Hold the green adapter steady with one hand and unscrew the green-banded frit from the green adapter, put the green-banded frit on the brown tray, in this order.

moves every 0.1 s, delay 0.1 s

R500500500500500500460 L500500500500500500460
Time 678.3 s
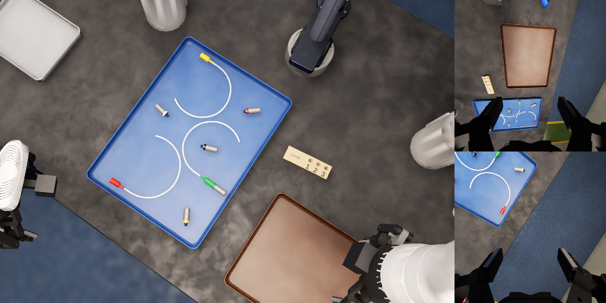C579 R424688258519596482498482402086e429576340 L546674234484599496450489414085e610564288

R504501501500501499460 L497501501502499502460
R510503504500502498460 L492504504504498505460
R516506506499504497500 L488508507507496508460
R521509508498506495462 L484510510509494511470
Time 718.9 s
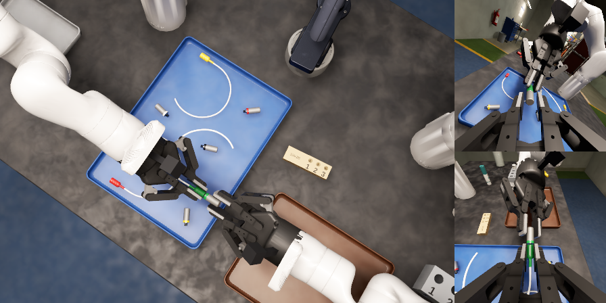C579 R488706268567562458447500415011e390604340 L497706262417519553542458580022e595621203

L499499501479505514500
L500500500479505514500
L500500499479504514500
L500500500479504513500
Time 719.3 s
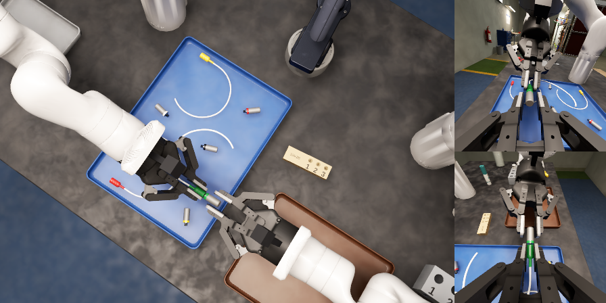C579 R488706268567562458447500415011e390604340 L497706262417519553553496585022e596622202

L500500501479505513500e506503497
L500500500479505514500e506504497
L500501499479505514500e504503498
L500500500479505513500e504502498
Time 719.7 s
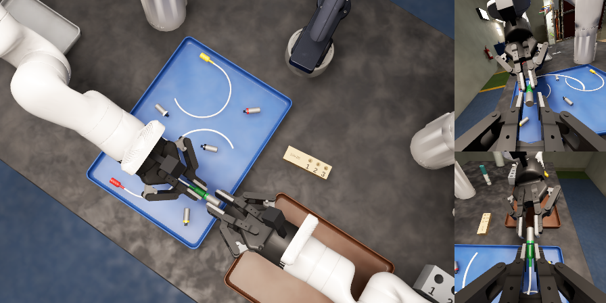C579 R488706268567562458447500415011e390604340 L497706262417519552556530577022e597623202

L500500500479505513500e504502498
L500500501479505514500
L500500500479505514500
L500500500479505514500
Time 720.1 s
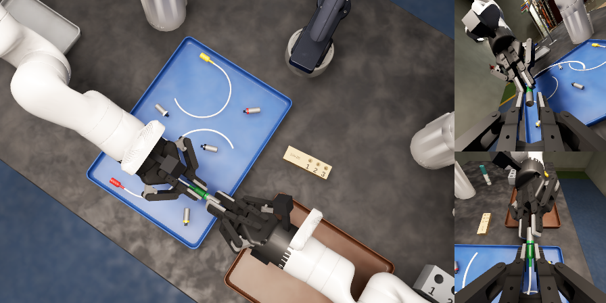C579 R488706268567562458447500415011e390604340 L497707262417519553550567554022e599624201

L500500500479505514500
L500500501479505513500
L499500500479504513500
L500499500479505514500
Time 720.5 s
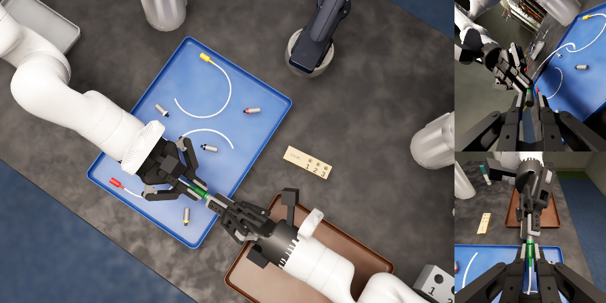C579 R488706268567562458447500415011e390604340 L497707262417519553539588529022e601625200

L500500500479505514500
L500500500479505514500
L500500500479505513500
L500500499479504513500
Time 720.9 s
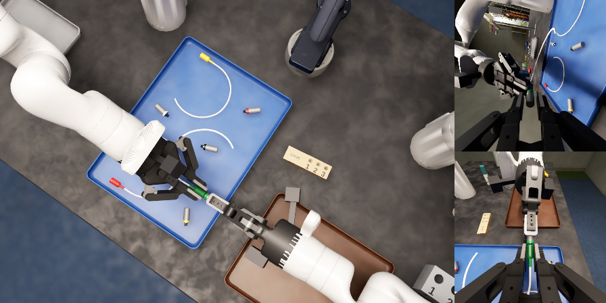C579 R488706268567562458447500415011e390604340 L496706263417519553520598495022e602627199

L500500500480505513500
L500500501487503509500
hold
hold
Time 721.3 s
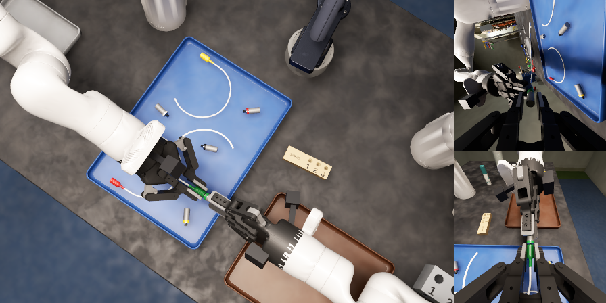C579 R488706268567562458447500415011e390604340 L496706262417519552501594467022e604628199

hold
L500500500500500500478
hold
hold
hold
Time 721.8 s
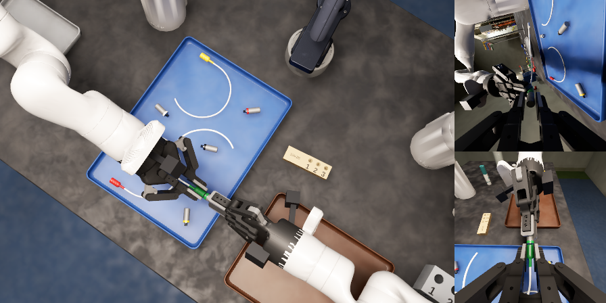C579 R488706268567562458447500415011e390604340 L496706262417519552501594467012e604628199

hold
hold
L500500500504499497500
L500500500513497491500
L500500500519496488500
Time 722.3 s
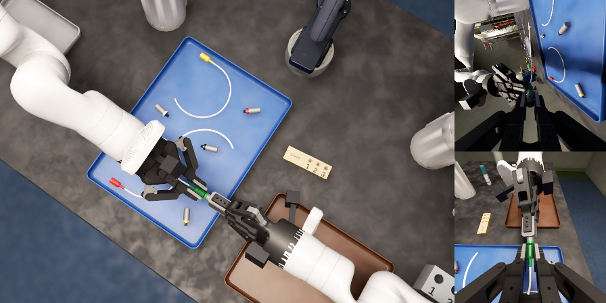C579 R488706268567562458447500415011e390604340 L496706262417519552503595469012e604628199

L500500500521495487500
L500500500521495486500
L500500500521495486500
L500500500521496486500
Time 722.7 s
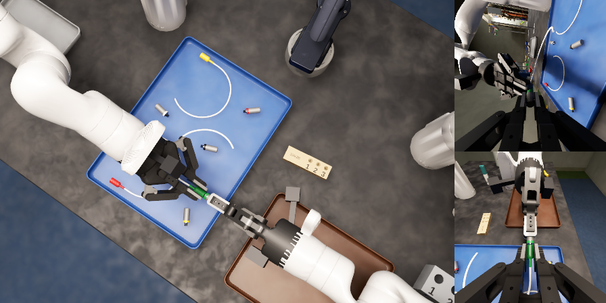C579 R488706268567562458447500415011e390604340 L496706262417519552526597505012e601626200

L500500500522496486500
L500500500521495486500
L501500500521495486500
L501500500521495486500
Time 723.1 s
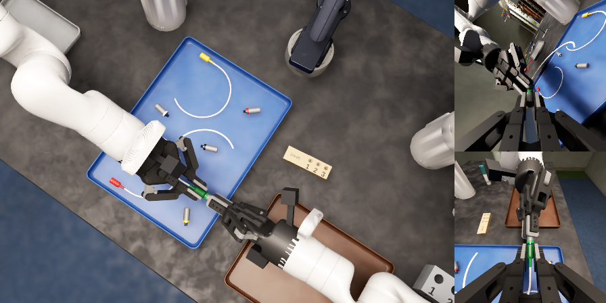C579 R488706268567562458447500415011e390604340 L496706262417519552541584534012e600624201

L500500500521495487500
L500500500521495487500
L500500500521495486500
L501500500521495486500
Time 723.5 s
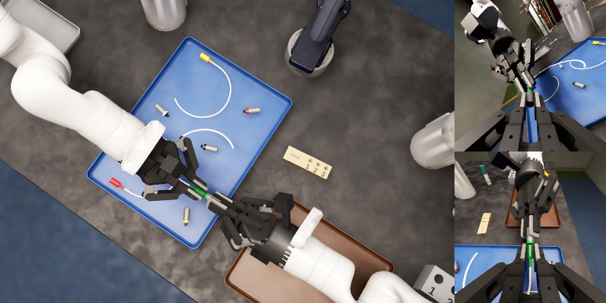C579 R488706268567562458447500415011e390604340 L496706262417519552552559562012e598623201

L501500500521496486500
L501501500521496486500
L501501500521495486500e500500500
L501501500521495486500
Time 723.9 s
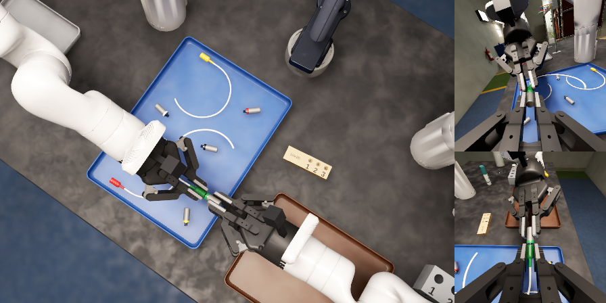C579 R488706268567562458447500415011e390605340 L497706262417519552555519581012e597622202

L501500499521495486500
L501500499521496486500
L501500500521496486500
L501501500521495487500
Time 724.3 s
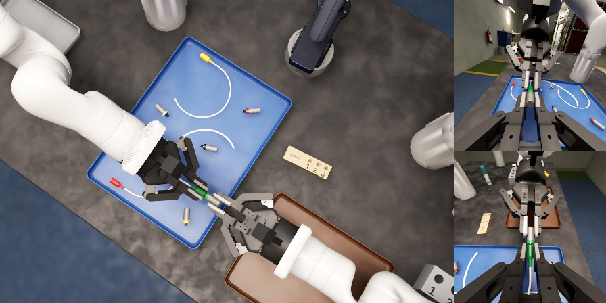C579 R488706268567562458447500415011e390605340 L497706262417520552550484585012e596621203

L501501500521495487500
L501501500522496486500
L501500500522496486500
L501500500521495486500
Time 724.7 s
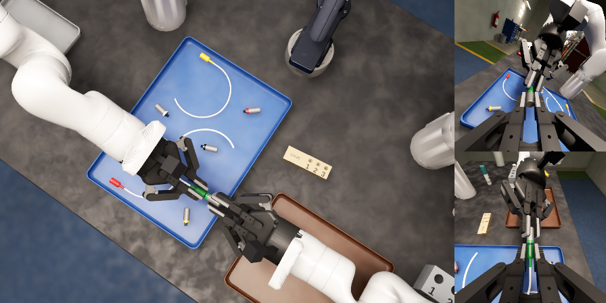C579 R488706268567562458447500415011e390604340 L497706262417519552536448577012e594621203

L501500500521495486500
L501500500521496486500
L501500500521496486500
L501500500521495487500
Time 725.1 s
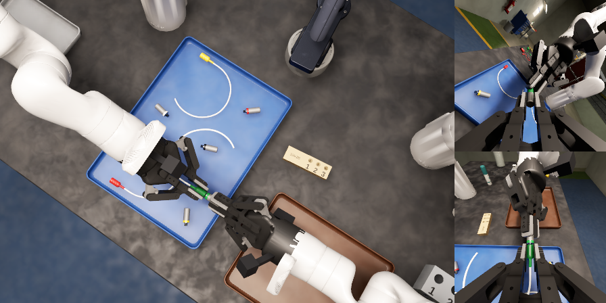C579 R488706268567562458447500415011e390605340 L497706262417519552517419557012e593620204

L501500500521495487500
L501500500522496486500
L501500500522496486500
L501500500521495487500
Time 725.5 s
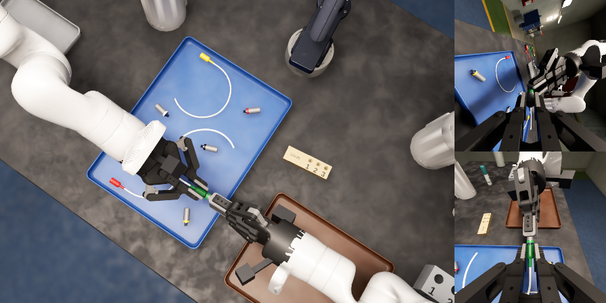C579 R488706268567562458447500415011e390605340 L497706262417519552492403523012e591619205

L501500500521495487500
L502500500521496486500
L502500500521496486500
L501500500521495486500e501501499
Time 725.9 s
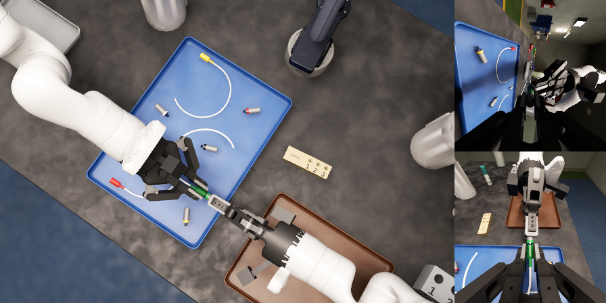C579 R488706268567561458447500415011e390605340 L497706262417520553471405490012e590618206

L501500499521495487500e502501499
L502500499522495487500
L502500500522495486500
L501500500521495486500
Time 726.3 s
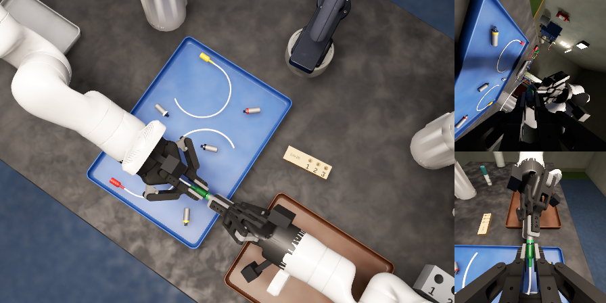C579 R488706268567561458447500415011e390605340 L497706262417519552457418461012e590619205

L501500499521495487500
L501500499521495487500
L502500499521495486500
L502499499517496489500
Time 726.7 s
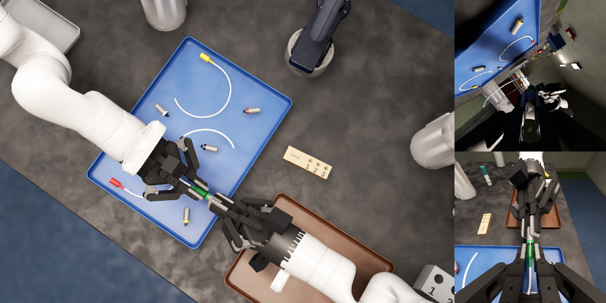C579 R488706268567561458447500415011e390605340 L497707262417519552447446435012e589618206

L501500499508498495500
L501500499502500499500
hold
hold
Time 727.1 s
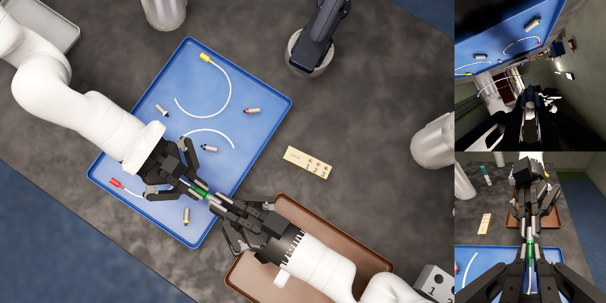C579 R488706268567561458447500415011e390605340 L497706262417519552445463425012e588618206

L500500500500500500500
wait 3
L500500500500500500500
hold
hold
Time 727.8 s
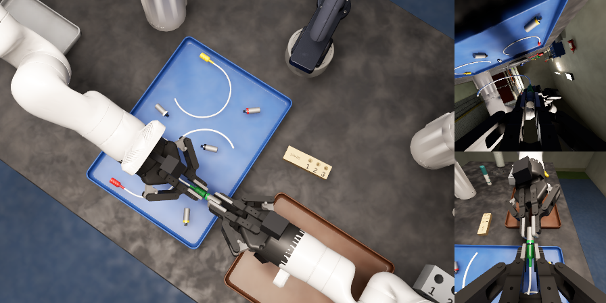C579 R488706268567561458447500415011e390605340 L497707262417519552445464425012e588618206

hold
L501500500500500500510
hold
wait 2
L500499499498501501500
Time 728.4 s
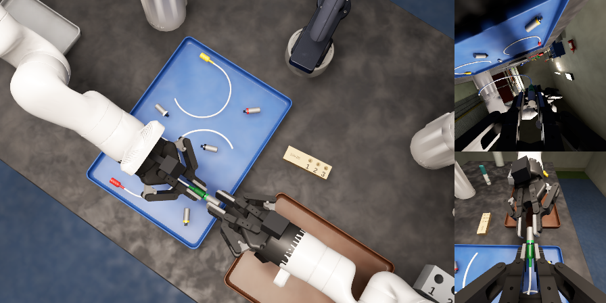C579 R487706268567562458447500415011e390604340 L497707262417519552445464425022e588618206

L500499499490503506500e508501497
L501499499481504512500e512504495
L502500500479505514500e513505494
L501500501479505514500e509504496
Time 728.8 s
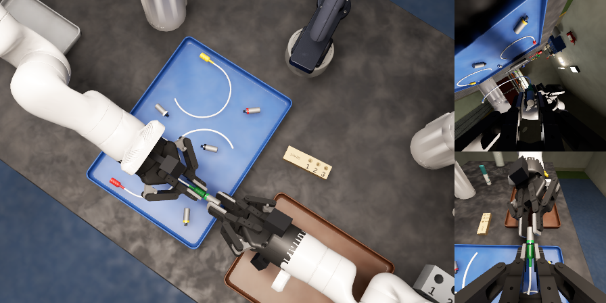C579 R488706268567562458447500415011e390604340 L497706262417519552448440439022e592619204

L500501500478505513500e505502498
L500500500479505513500
L500499499479505514500
L500500500479505514500
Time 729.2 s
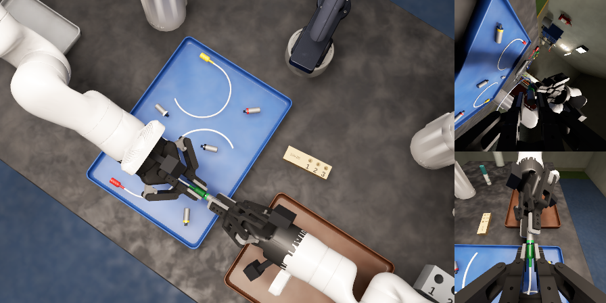C579 R488706268567562458447500415011e390604340 L497706262417519552458417463022e594620204

L500500500479505513500
L500500500479505513500
L499499500478505514500
L500500501479505514500
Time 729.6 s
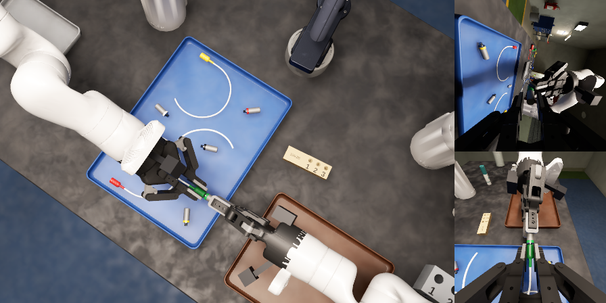C579 R488706268567562458447500415011e390604340 L497706262417519552475403496022e595621203

L500500501479505513500
L500500500479505513500e505502498
L500500500479505513500
L500501499479505513500
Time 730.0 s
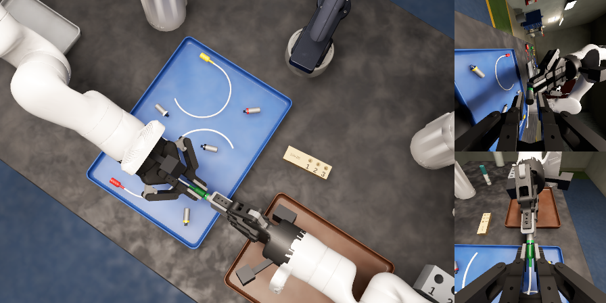C579 R488706268567562458447500415011e390604340 L497706262417519552497405530022e596622203

L500500500479505514500
L500500500479505514500
L500500501479505513500
L500500500478505513500
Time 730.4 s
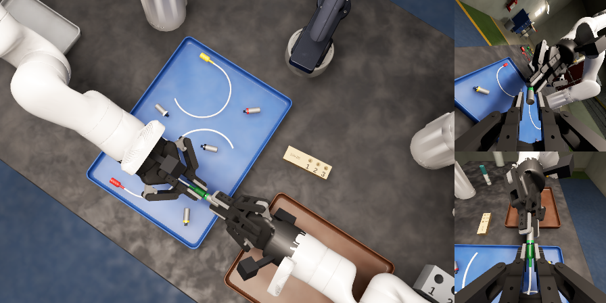C579 R488706268567562458447500415011e390604340 L497706262417519553519421558022e598623202

L500500500478505514500
L500499500479505514500
L500500500479505513500e506504497
L500500500479505513500
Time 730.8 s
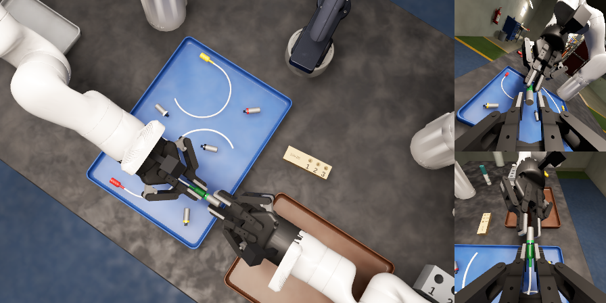C579 R488706268567562458447500415011e390604340 L497706262417519553538450578022e599623201

L500500500479505514500
L500500500479505514500
L500500500479505513500
L500500500479505513500
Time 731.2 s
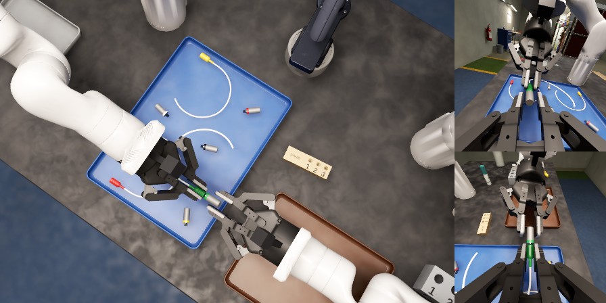C579 R488706268567562458447500415011e390604340 L497706262417519553551487585022e601625200

L500500500479504514500
L500500500479504514500
L500500500479505514500
L500500500479505513500
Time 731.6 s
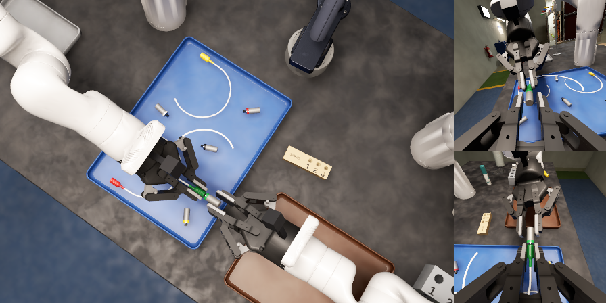C579 R488706268567562458447500415011e390604340 L497706262417519552556526579022e603627199

L500500500479505513500
L500499501479505514500
L500500500479505514500e508507497
L500500500479505514500
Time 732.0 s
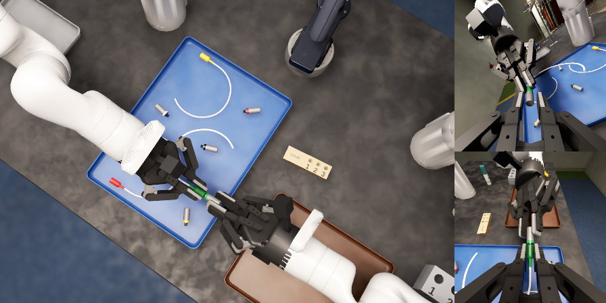C579 R488706268567562458447500415011e390604340 L497706262417519553552560560022e605628199

L500500499479505514500
L500500500478505513500
L500500500478504513500
L500500500479505514500
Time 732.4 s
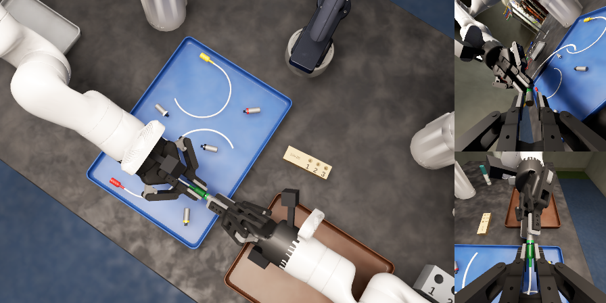C579 R488706268567562458447500415011e390604340 L497706262417520552540586531022e608630198

L500500500479505514500
L500500500479505514500
L500500501479505513500
L500500500479505513500
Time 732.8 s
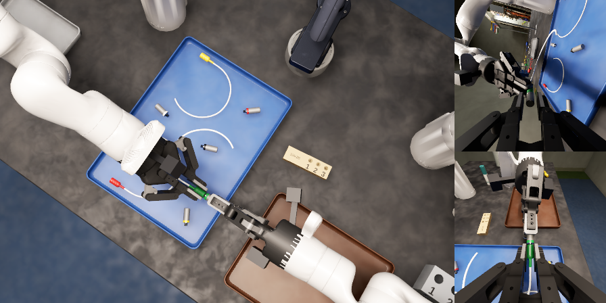C579 R488706268567562458447500415011e390604340 L497706262417520552519598494022e611633196

L500500500479505514500
L500500499481504513500
L500500500488503508500
hold
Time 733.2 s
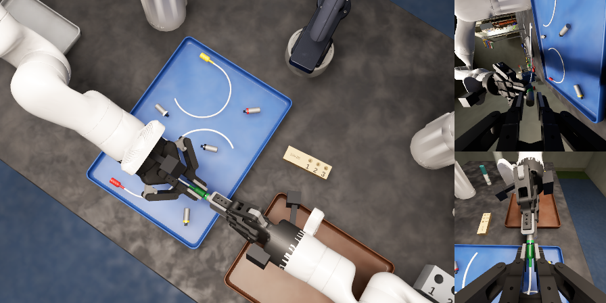C579 R488706268567562458447500415011e390604340 L497706262417519552502595468022e613636195

hold
hold
L500500500500500500478
hold
hold
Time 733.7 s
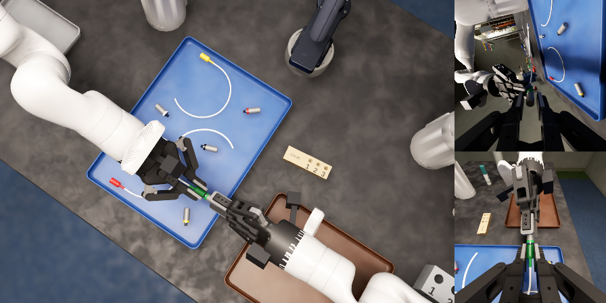C579 R488706268567562458447500415011e390604340 L497706262417519552501594467021e613636195

hold
hold
hold
L500500500505499496500
L500500500514497491500
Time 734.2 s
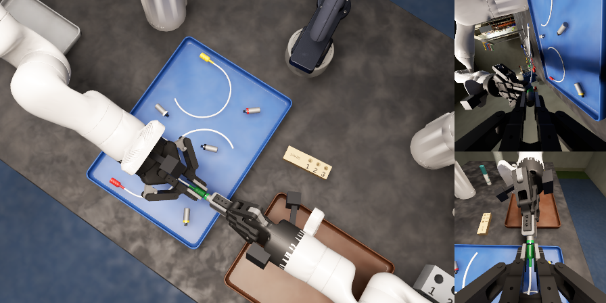C579 R488706268567562458447500415011e390604340 L497706262417519553501594467012e613636195

L500500500520495487500
L500500500521495486500
L500500500521495486500e496495502
L500500500521495486500
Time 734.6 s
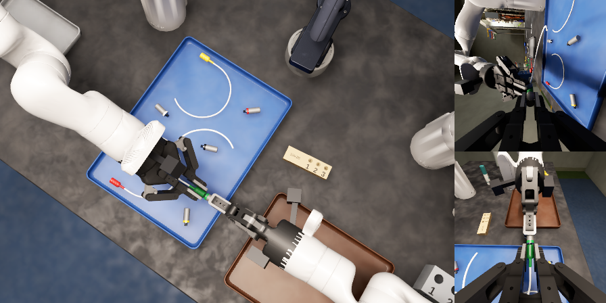C579 R488706268567562458447500415011e390604340 L497706262417519553521598498012e610633196

L500500500521495486500
L500500500521495486500
L501500500521495486500
L501500500521495486500
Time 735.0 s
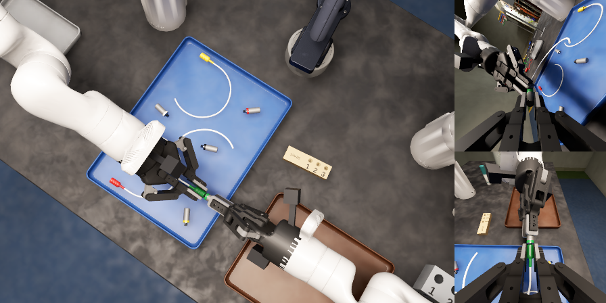C579 R488706268567562458447500415011e390604340 L497706262417519552538589527012e608631197

L500501500521495486500
L500501500521496486500
L501500500521496486500
L501500500521495486500
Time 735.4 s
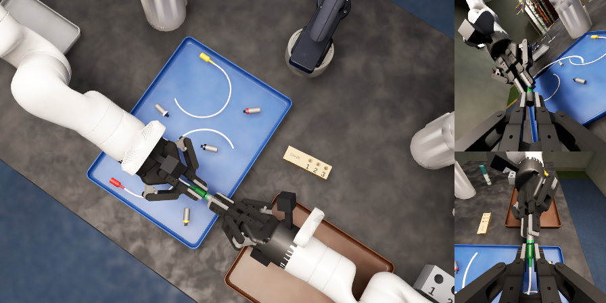C579 R488706268567562458447500415011e390604340 L497706262417519552551565557012e606629198

L501500500521495486500
L501501499521496486500
L501501500521496486500
L501501500521495486500
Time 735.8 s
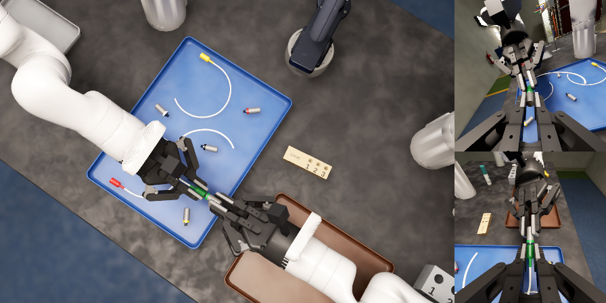C579 R488706268567562458447500415011e390604340 L497706262417519552556531577012e603627199

L501500500521495486500
L501500499521496486500
L501500500521496486500
L501501500521495486500e498498501
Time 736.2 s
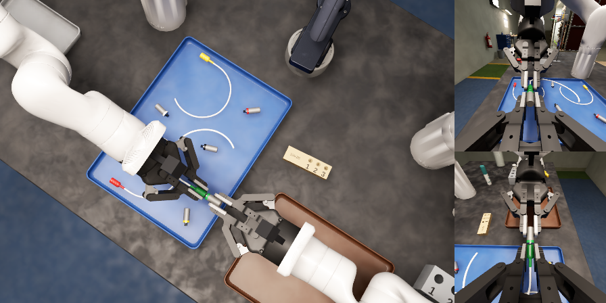C579 R488706268567562458447500415011e390604340 L497706262417519552552493585012e601625200

L501501500521495486500e499499501
L501501500521496486500
L501501500521496486500
L501500500521496486500
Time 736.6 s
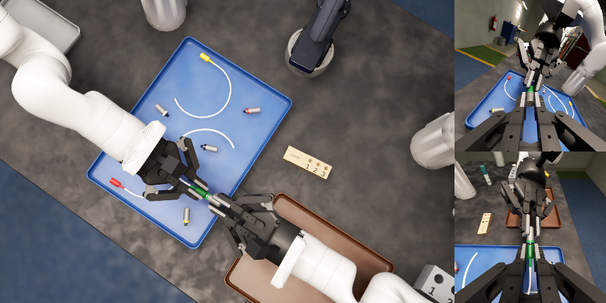C579 R488706268567562458447500415011e390605340 L497706262417519552540455580012e600624201

L501500500521495486500
L501500500521495486500
L501501500521496486500
L501501500521496487500
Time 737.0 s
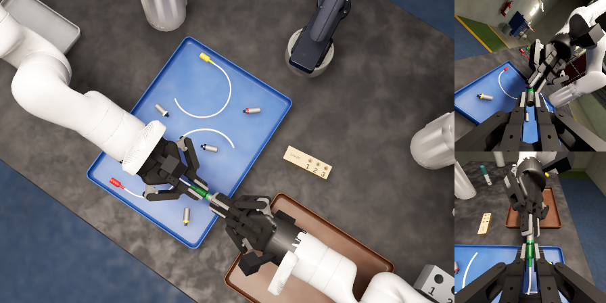C579 R488706268567562458447500415011e390605340 L497706262417519552519422559012e597622202

L501501500521495487500
L502500500521495486500
L502500500521496486500
L501500500521496486500
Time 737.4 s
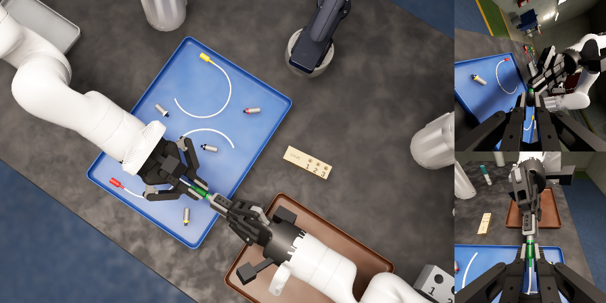C579 R488706268567561458447500415011e390605340 L497706262417519552497405531012e596621203

L501500500521495486500e500500500
L501500500521495486500
L502500500522495486500
L502500500522495487500
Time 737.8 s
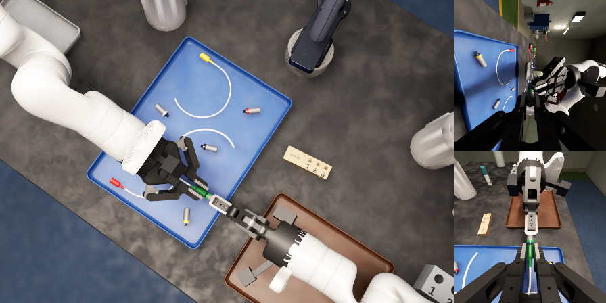C579 R488706268567561458447500415011e390605340 L497706262417519552476403497012e595621203

L501500500521496487500
L501500500521496486500
L501500500521495486500
L502500500521495486500
